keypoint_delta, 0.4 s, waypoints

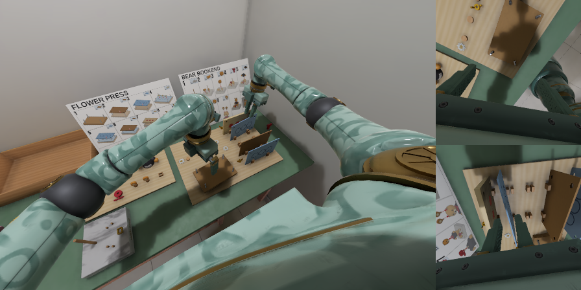R 153 467 560, -12 99 -9, 58 0 -82, 23. L -54 424 265, -1 100 0, 68 1 -73, 110. Base. Camera 1442, 0 79 61, 100 0 0

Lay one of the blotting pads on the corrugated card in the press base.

R499539501501499501501499501 B500500500
